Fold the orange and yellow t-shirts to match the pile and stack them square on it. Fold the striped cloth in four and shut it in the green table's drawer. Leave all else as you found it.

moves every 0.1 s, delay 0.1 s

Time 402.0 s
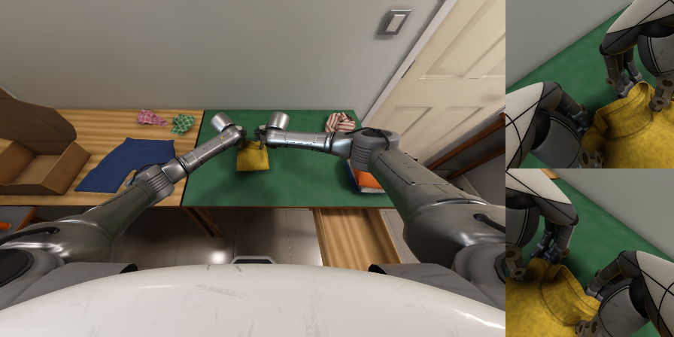C555 R504668402488598484476513596017t516533634i525566635m506565636r489563632e578588325 L480668401513598485480488403012t516467634i525440635m506436635r489437631e419611310 E500556

R501501497496500499500t501505500i500495500m500493499r500494500 Lt501495500i500506499m500506500r500505500
Rt501505500i500495500m500493499r500494499 L500502497498500500500t501494500i500506499m500506500r500505500
R500501497t501506500i500494500m500493499r500494499 Lt501495500i499505499m500506500r500505500
R500502497t500502500i500494500m500495499 Lt500498499m500507499r500505500
Ri500493499m500499499 Lm500507499
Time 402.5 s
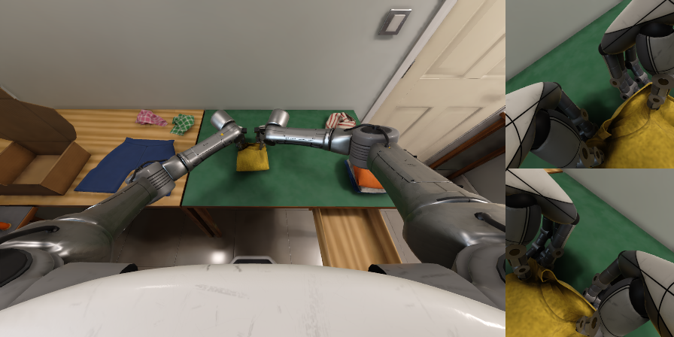C555 R505668401489597479476518595007t516536635i525559636m507559637r489554632e576586326 L480668400512597480480483404005t516464636i526445636m506442637r489445632e419610311 E500556

Rt501508498i499496498m499496498 L499503498t502484496i498507498m500505498
Rt503523492i497490495m499492496 Lt504469489i496513494m499507495
Rt505536485i496484492m499488494 L499503498t506458481i494520490m499510493
Rt506542480i495480490m499486493 Lt506458480i495522489m499512493
Rt505540481 Lt505460480
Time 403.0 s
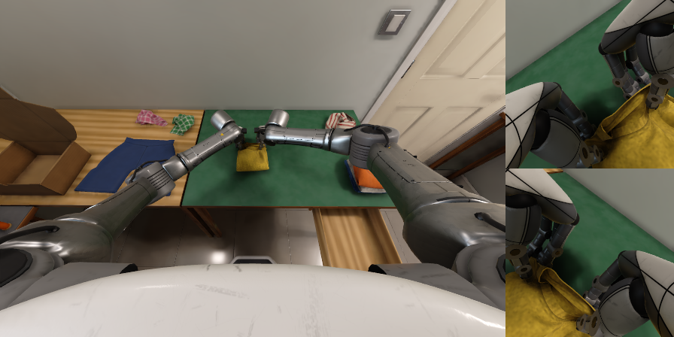C555 R505668401489597479476518595002t516538635i522555635m507558636r489552632e576586327 L480668400512597480480482404000t517462635i524446635m506443636r489448631e419610312 E500556

Rt505539481 Lt505461480
Rt505539480 Lt505461480i494522489
Rt505539480 Lt505461480
Rt505539480 Lt505461481
Rt505539481 Lt505461481m500513493
Rt505539481 Lt505461480
Rt505539480 Lt505461480
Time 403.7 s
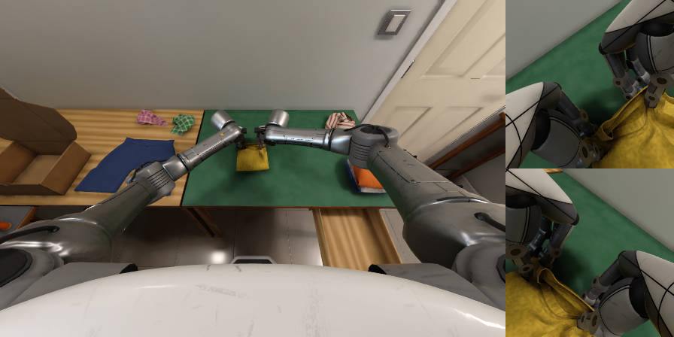C555 R505668401489597479476518595000t517539635i525555635m506557636r489552631e576586327 L480668400512597480480482404000t517460634i526447636m507443636r489448631e419610312 E500556

Rt505539480 Lt505460480i493522489m497514493
Rt505539480 Lt505460480
Rt505539481 Lt505460480
R500501499t505539481 L500501499t505460480
R500498498t505539480 L500498499t505460480
R500495498t505539480i495479490m500486493 L500494499t505460481
R500491498t505539481 L500490498t505460481
R500488498t505539480 L500487498501500500500t505462481
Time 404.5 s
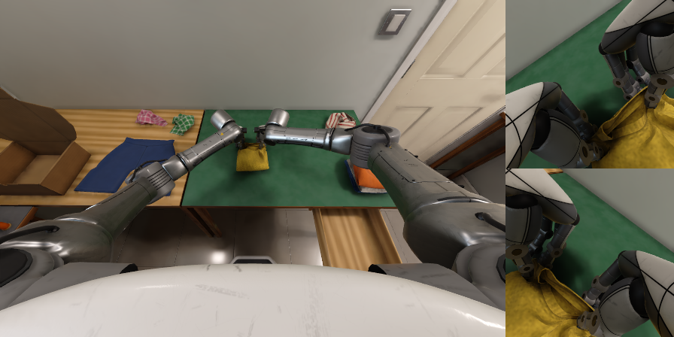C555 R505667400489597479476518595000t517540635i525555635m507557636r489552631e577585326 L480668399512597479480482404000t517460635i525446636m509443636r489448631e419610311 E500556

R500487497t505540480i495478489 L500486497t504469487i495518492m497512495
R500487497501500500500t505540480 L500486497t503477492i496514495m497510496
R500487497t505540480m497486493 L500486497501500500500t502479493i497513495m497509496
R501487496501500500500t505540480 L500486496t502479493
R500486495501500501500t505539481 L500486495t503478492
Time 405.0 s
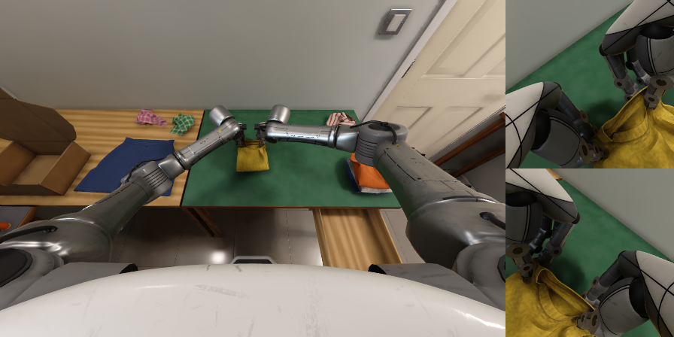C555 R505661399489597480476517596000t517540635i526554636m508557636r489551631e580583326 L480661398512597481480483403000t517461635i526447635m507443637r489448631e417609311 E500556

R500486494t505539480 L500487494501500500500t503478492
R500487494t505539480 L500487494t503478492
R500487494501500500500t505539480 L500488494501500500500t503478492
R500488494t505539480 L500488494t503478492
R500489493t505539480 L500489493t503478492
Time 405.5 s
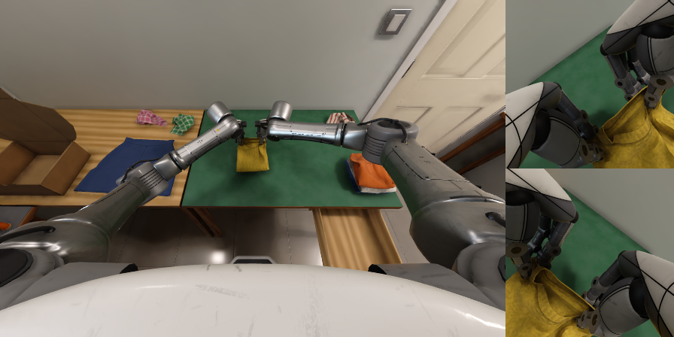C555 R505655397488598482476515596000t517541634i526555636m505556636r489551631e584581326 L480655396512598482480485403000t517461635i527447635m506443637r489448631e414609310 E500556

R500489493t505539480 L500489493501500500500t503478492
R500491494501500500500t505539480 L500491495t503478492
Rt505539480 L500495497t503478492
R500498498t505539480 Lt503478492
Rt505539480e497496503 Lt503478492
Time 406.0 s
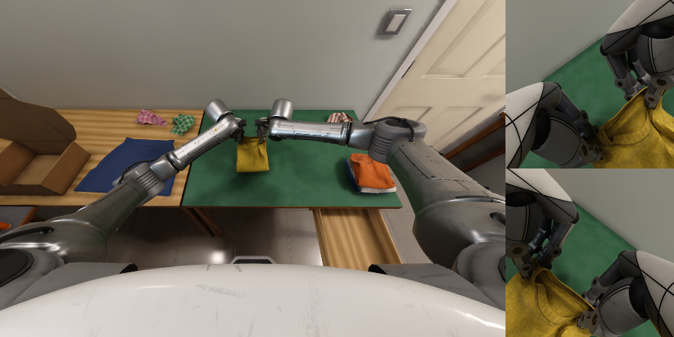C555 R505651395488598483476514596000t517541634i526555636m505556636r489551631e587579325 L480651394512598484480486403000t517461635i527447635m506443637r489448631e412609310 E500556

Rt505539480 L500499499t503478492
Rt505539480 Lt503478492
Rt505539480 Lt503478492
Rt505539480 Lt503478492
R500498498t505539480 L500497498t503478492
R500493495501500501500t505539480 L500493495501500499500t503478492
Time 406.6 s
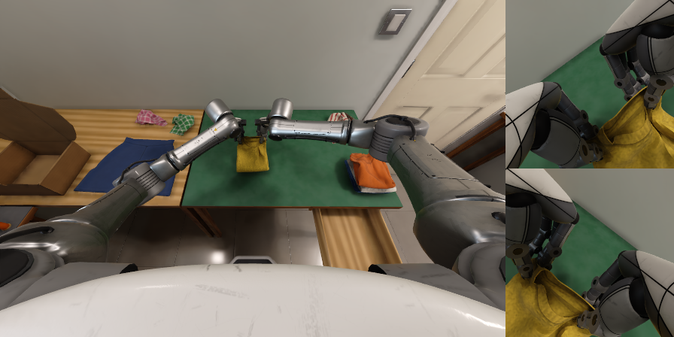C555 R505650395488598483476514596000t517541634i526555636m505556636r489551631e587578326 L480651394512598484480486403000t517461635i527447635m506443637r489448631e412609310 E500556

R500488492t505539480 L499488492t503478492
R501486490502500501500t505539480 L500486490502500499500t503478492
R500485489502500500500t505539480 L500484489502500500500t503478492
R501485488502500500500t505539480 L499484488502500500500t503478492
R500483488502499501500t505539480 L499484488502500499500t503477491m500509495
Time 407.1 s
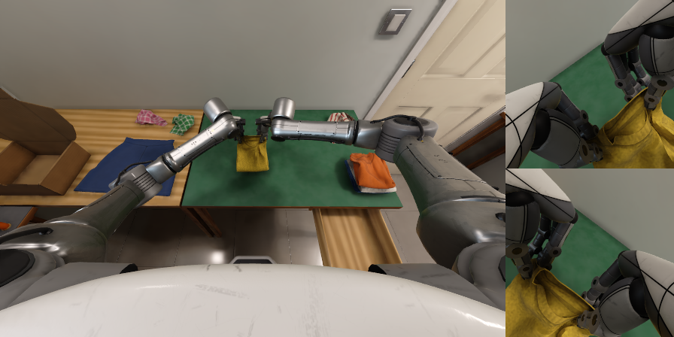C555 R505645391487598486476511596000t517541634i526555636m505556636r489551631e592577324 L480644390513598486480489403000t517461635i527447635m506443637r489448631e409610308 E500556

R500484487502499501500t505539480 L500484487502500499500t503477491
R500483487502500501500t505539480 L500483487502501499500t503478492m500509496e492498498
R500484486502500500500t505539480 L500484487502500500500t503477492e492497499
R500485486502500500500t505539480 L499485486502500500500t503477492
R500486487502500501500t505539480 L500486486502500500500t503478492
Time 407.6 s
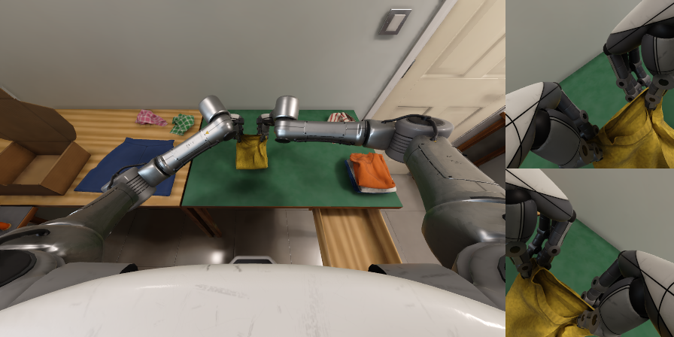C555 R505638386486598490475507597000t517541634i526555636m505556636r489551631e596575323 L480637385514598490480493402000t517461635i527447635m506444637r489448631e405610306 E500556

R500487487t505539480 L500487487t503477491
R500487488501500500500t505539480 L500488488501500500500t503478492
R500490490501500500500t505539480 L500490491501500499500t503478492
R500494494t505539480 L499494494t503478492
Rt505539480 Lt503478492
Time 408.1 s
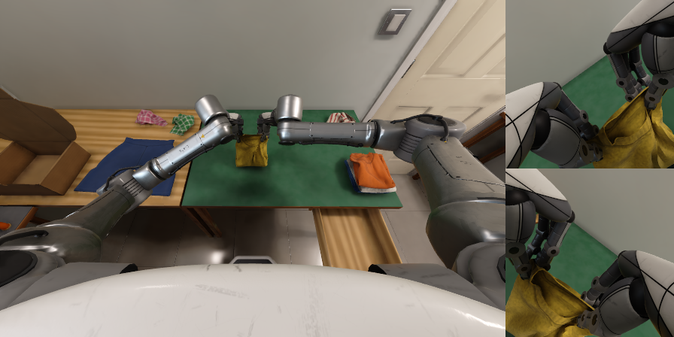C555 R505631380485599493475504597000t517541634i526555636m505556636r489551631e600574321 L480631379515599493480496402000t517460635i527447635m506444637r489448631e403611304 E500556

Rt505539480 L500499499t503478492
Rt505539480 Lt503478492
Rt505539480 Lt503478492
Rt505539480 Lt503478492
Rt505539480 Lt503478492
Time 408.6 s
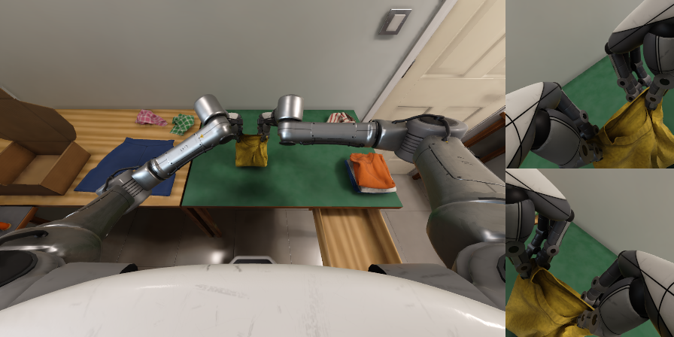C555 R505631380485599492475504597000t517541634i526555636m505556636r489551631e600574321 L480631379515599493480496402000t517460635i527447635m506444637r489448631e402611304 E500556

Rt505539480 Lt503478492
Rt505539480 Lt503478492
R500498498t505539480 L500498498t503478492
R499493495t505539480 L500493495t503478492
R499488491t505539480e503492501 L500488492t503478492
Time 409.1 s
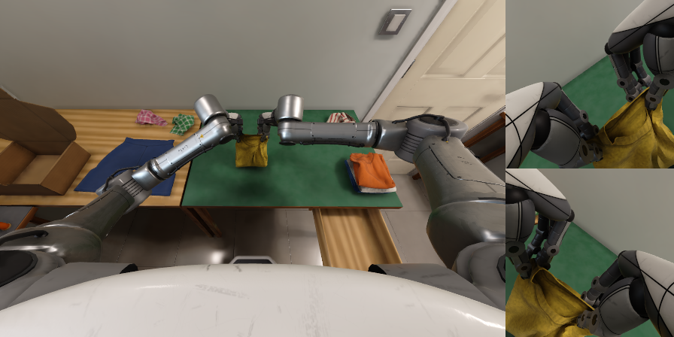C555 R505631380485599492475504597000t517541634i526555636m505556636r489551631e600574321 L480631379515599493480496402000t517460635i527447635m506444637r489448631e402611304 E500556

R500484489t505539480 L500484489500501501500t503478492
R500481488t505539480 L500481487t503478492
R499479487t505539480 L500479487t503478492
R499477486501500499500t505539480 L501478487500500500500t503477492
R500476487t505539480 L501476487t503478492
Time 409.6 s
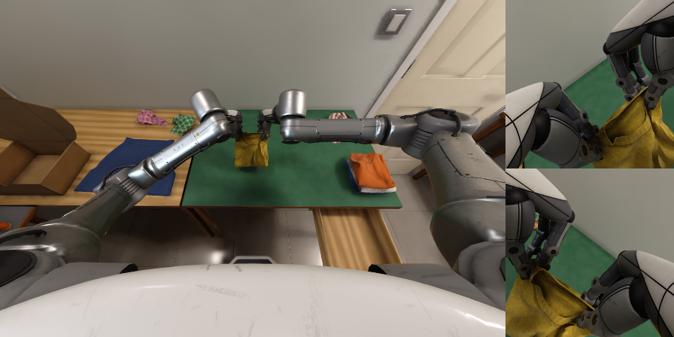C555 R505623375485599493476504597000t517541634i526555636m505556636r489551631e603569321 L480623374514599493479496402000t517460635i527447635m506444637r489448631e401609305 E500556

R500475487t505539480 L500476487t503478492
R500476488t505539480 L500476488t503475491i495512495m500509495
R499477488t505539480e502482503 L500476489t503473490i495513494m500510495
R499477490t505539480e501483503 L500477490t503477492i495512495m500509496
R500479491t505539480 L500479491t503478492i495511495m499508496
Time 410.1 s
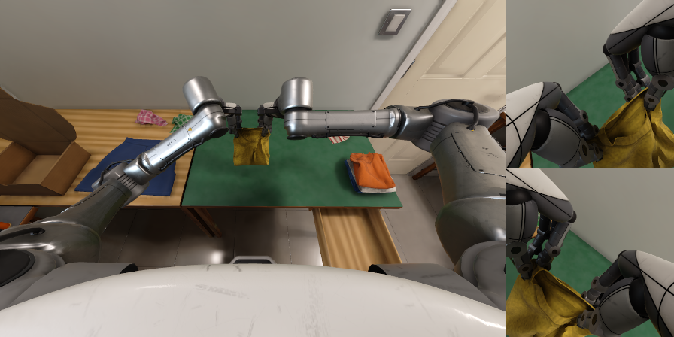C555 R505612369486599494476503597000t517541634i526555636m505556636r489551631e605563322 L480611368515599494479497402000t517460635i527447635m507444637r489448631e401606308 E500556

R500482493t505539480 L500482493t502478492
R500485494t505539480 L500485494t503478492
Rt505539480 L499492496t503478492m500508496
R500497498t505539480 Lt502478492
Rt505539480 L500499499t502478492
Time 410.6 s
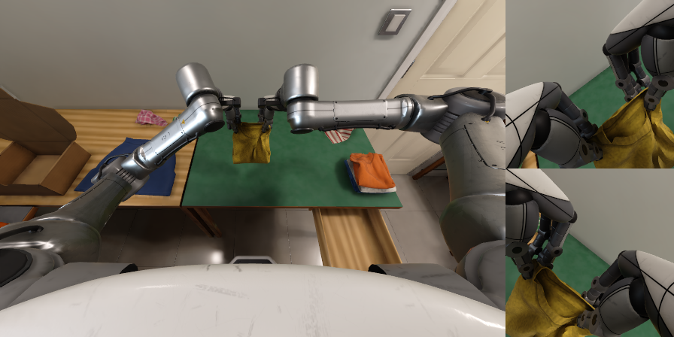C555 R505604366486599494476503597000t517541634i526555636m505556636r489551631e605558322 L480604365515599493479496402000t517460635i526446636m506444637r489448631e402603311 E500556

Rt505539480 Lt502478492
Rt505539480 Lt502478492
Rt505539480 Lt502478492
Rt505539480 Lt502478492
Rt505539480 Lt502478492
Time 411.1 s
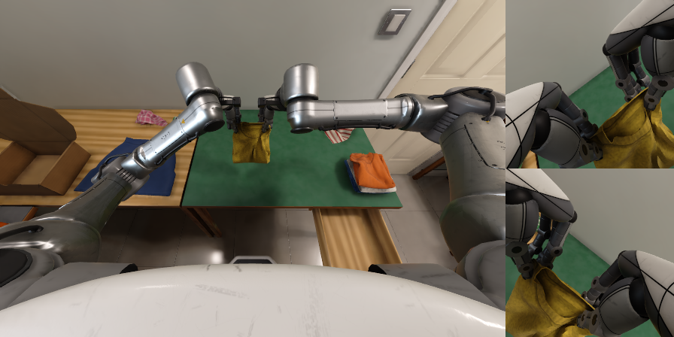C555 R505604366486599493475503597000t517541634i526555636m505556636r489551631e605558322 L480604365514599493479496402000t517460635i526446636m507444637r489448631e402603311 E500556

Rt505539480 Lt502478492
Rt505539480 Lt502478492
Rt505539480 Lt502478492
Rt505539480 Lt502478492
Rt505539480 Lt502478492
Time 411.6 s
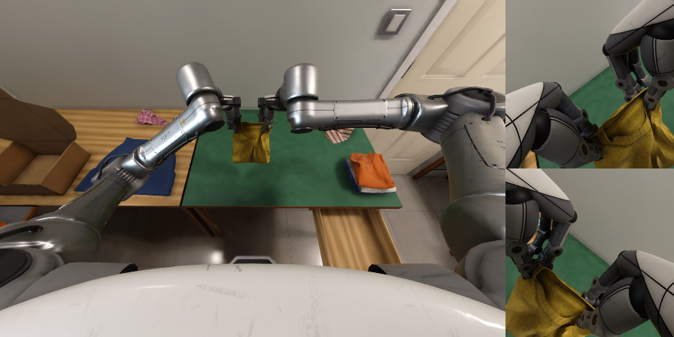C555 R505604366486599493475503597000t517541634i526555636m505556636r489551631e605558322 L480604365514599493479496402000t517460635i526446636m507444637r489448631e402603311 E500556

Rt505539480 Lt502478492
Rt505539480 Lt502478492 B500498500
Rt505539480 Lt502478492 B499493500
Rt505539480 Lt502478492 B498485500
Rt505539480 Lt502478492 B497476500
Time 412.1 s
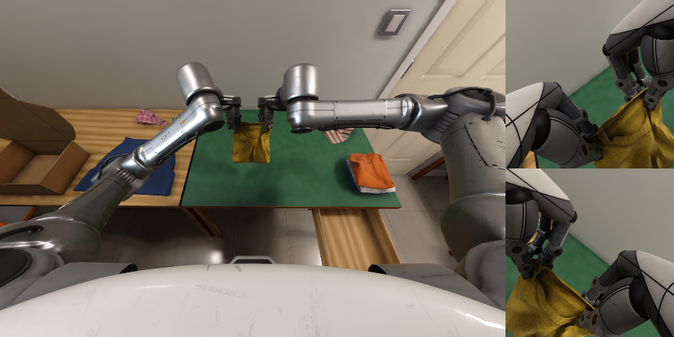C555 R505604366486599493476503597000t517541634i526555636m505556636r489551631e606558322 L481604365515599493479496402000t517460635i526446636m507444637r489448631e402603311 E500556

Rt505539480 Lt502478492 B496468500
Rt505539480 Lt502478492 B495460500
Rt505539480 Lt502478492 B494453500
Rt505539480 Lt502478492 B494446500
Rt505539480 Lt502479492 B493441499
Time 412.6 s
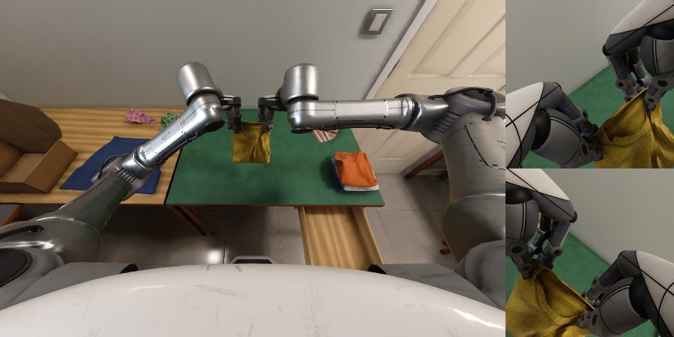C555 R505604366486599493476503597000t517541634i526555636m505556636r489551631e603558322 L481604365515599493479496402000t517460635i526446636m507444637r489448631e400603311 E500556

Rt505539480 Lt502479492 B492436499
Rt505539480 Lt502479492 B491432499
Rt505539480 Lt502479492 B491428500
Rt505539480 Lt502479492 B491426500
Rt505539480 Lt502479492 B490425500
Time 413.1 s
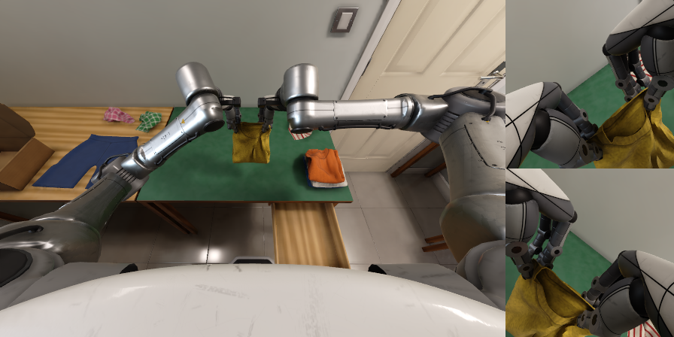C555 R505604366486599493475503597000t517541634i526555636m505556636r489551631e602558323 L480604365515599493479496402000t517460635i526446636m507444637r489448631e398603312 E500556

Rt505539480 Lt502478492 B490425499
Rt505539480 Lt502478492 B491425499
Rt505539480 Lt502479492 B491426499
Rt505539480 Lt502479492 B491429500
Rt505539480 Lt502478492 B491433500
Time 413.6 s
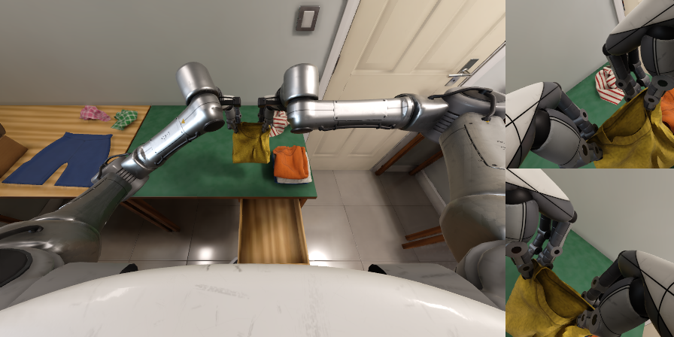C555 R505604366486599493475503597000t517541634i526555636m505556636r489551631e602558323 L480604365514599493479496402000t517460635i526446636m507444637r489448631e398603312 E500556

Rt505539480 Lt502478492 B492438500
Rt505539480 Lt502479492 B493443499
Rt505539480 Lt502479492 B494449499
Rt505539480 Lt502478492 B495456500
Rt505539480 Lt502478492 B496464500
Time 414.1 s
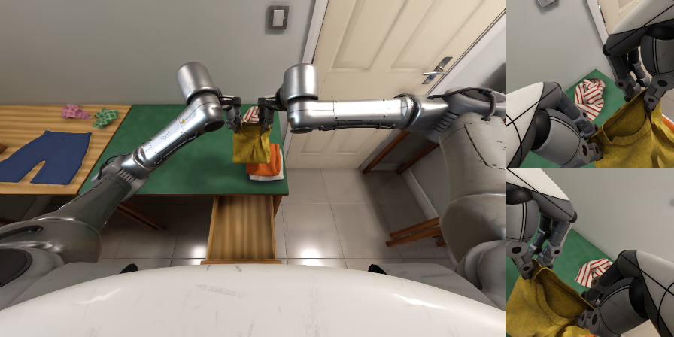C555 R505604366486599493475503597000t517541634i526555636m505556636r489551631e602558323 L480604365514599493479496402000t517460635i526446636m507444637r489448631e399603312 E500556

Rt505539480 Lt502479492 B496471500
Rt505539480 Lt502479492 B497479500
Rt505539480 Lt502478492 B498488500
Rt505539480 Lt502478492
Rt505539480 Lt502479492
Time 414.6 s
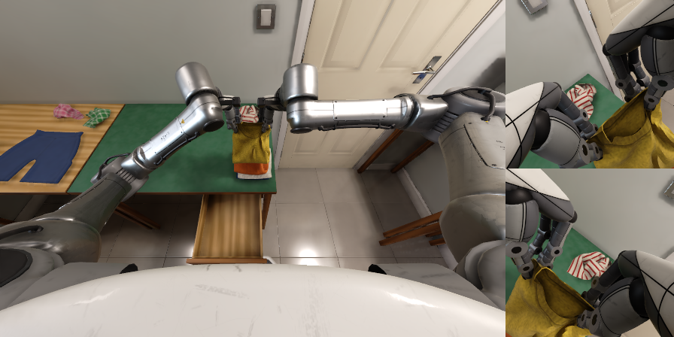C555 R504604366486599493475503597000t517541634i526555636m505556636r489551631e604558323 L480603365514599493479496402000t517460635i526446636m507444637r489448631e400603311 E500556

Rt505539480 Lt502479492
Rt505539480 Lt502478492
Rt505539480 Lt502478492
Rt505539480 Lt502479492
Rt505539480 Lt502479492
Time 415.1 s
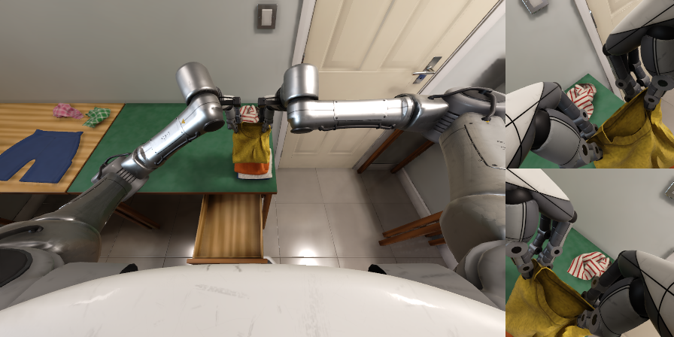C555 R505604366486599493475503597000t517541634i526555636m505556636r489551631e605558322 L480604365514599493479496402000t517460635i526446636m507444637r489448631e402603311 E500556

Rt505539480 Lt502478492
Rt505539480 Lt502478492
Rt505538480 Lt502479492
Rt505538480 Lt502479492
Rt505539480 Lt502478492
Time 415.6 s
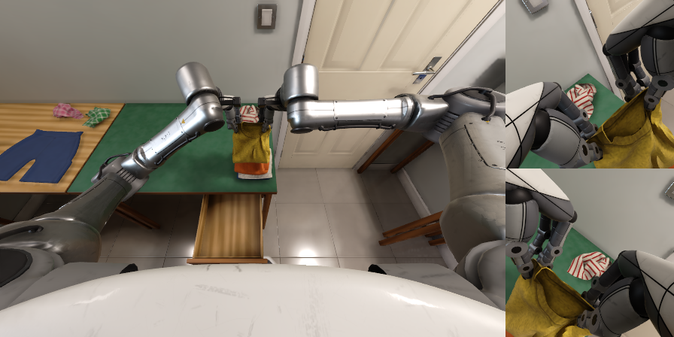C555 R505604366486599493475503597000t517541634i526555636m505556636r489551631e606558322 L480604365514599493479496402000t517460635i526446636m507444637r489448631e402603311 E500556

Rt505539480 Lt502478492
Rt505539480 Lt502479492
Rt505539480 Lt502479492
Rt505539480 Lt502478492
R501501499t505539480 L501502499t502478492
R503505498t505539480 L503506498t502479492
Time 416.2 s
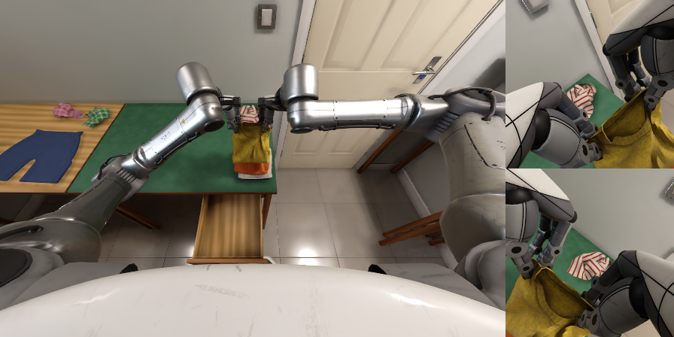C555 R505604366486599493475503597000t517541634i526555636m505556636r489551631e605558322 L480604365514599493479496402000t517460635i526446636m507444637r489448631e402603311 E500556

R505509498t505539480 L504509498t502479492
R506512498t505539480 L505511498t502478492
R505513499t505539480 L504513498500499500500t502478492
R503513499t505539480 L503514499t502479492
R501514502t505539480 L501514502t502479492
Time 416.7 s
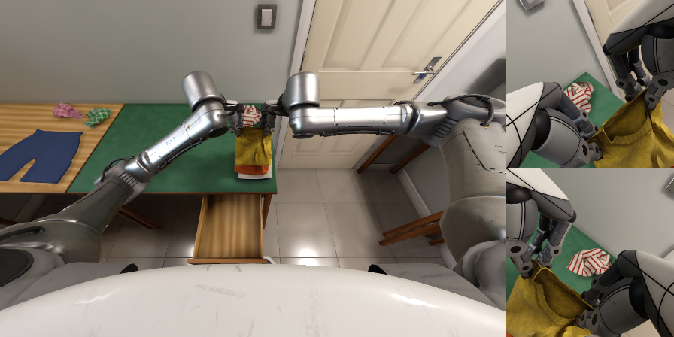C555 R507609366486599493475503597000t517541634i526555636m505556636r489551631e607561321 L482609365514599493480496402000t517460635i526446636m507444637r489448631e403605309 E500556

R500515505t505539480 L500515505t502478492
R499515509499500500500t505539480 L499515508t502478492
R500515511t505539480 L500515511t502479492
R500515512t505539480 L500515512500500500500t502479492
R500514512499500500500t505539480 L499514513499500500500t502478492
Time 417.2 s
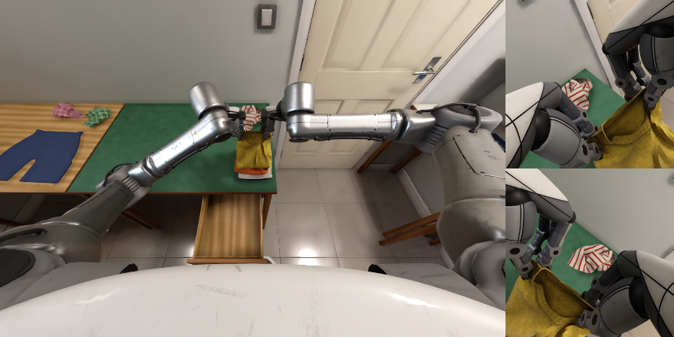C555 R507617370486599492475504597000t517541634i526555636m505556636r489551631e606566320 L483617369514599493480496402000t517460635i526446636m507444637r489448631e403608307 E500556

R499514513t505539480 L499513513499500500500t503475490i496514494m499509495
R500513513499500500500t505539480 L499513513499499500500t503471488i495516493m499510495
R500514512498500500500t505539480 L500514512498499500500t503475490i495514494m499509495
R500513511498500499500t505539480e492500505 L500513511498500500500t503477492i494512495m500509496
R499513511498500499500t505539480e491501505 L500513510t502479492i495511495m500508496
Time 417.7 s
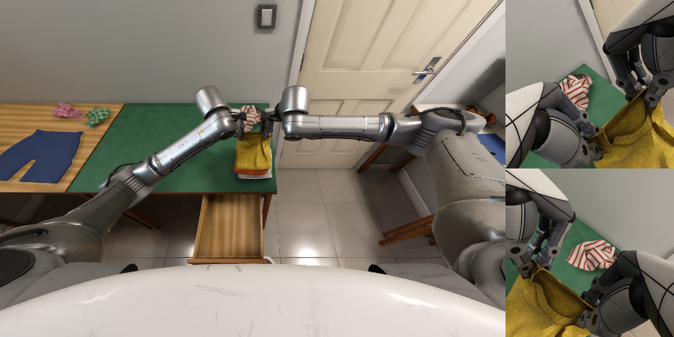C555 R507624377486598489475507597000t517541634i526555636m505556636r489551631e603569321 L483624376514599490481493402000t517460635i528448635m506444637r489448631e405609307 E500556

R499512510t505539480 L500513509499500500500t503475490i495513494m500509495
R499512508499500500500t505539480 L499512508498500501500t503478492i496511495m499508496
R500511507499500500500t505539480 L500511508498500501500t503478492i495510496
R501510507498500500500t505539480 L500510507t502478492
R500509505t505539480 L500509505499500500500t502478492
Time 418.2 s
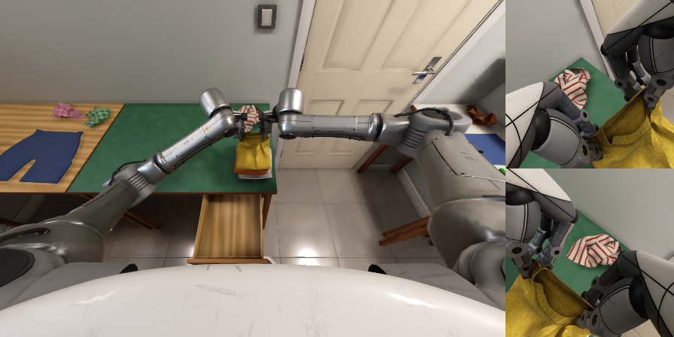C555 R507631382487598486475511596000t517541634i526555636m505556636r489551631e600571323 L483631381513598486480489403000t517460635i527447635m507444637r489448631e407608308 E500556

R500505503t505539480 L499506503t502478492
R500502501500500499500t505539480 Lt502478492
Rt505539480 Lt502478492
Rt505539480 Lt503478492
Rt505539480 Lt503478492
